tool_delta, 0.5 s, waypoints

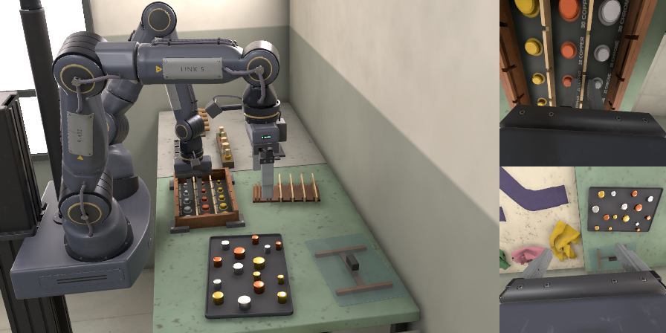R 10 476 955, 0 100 0, -13 0 99, 110. L -191 806 1507, 0 100 0, -99 0 -14, 16. Base. Camera 840, -1 43 90, 100 3 0

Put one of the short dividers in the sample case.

R500500500500500500500 L501490440499500500500 B500500500
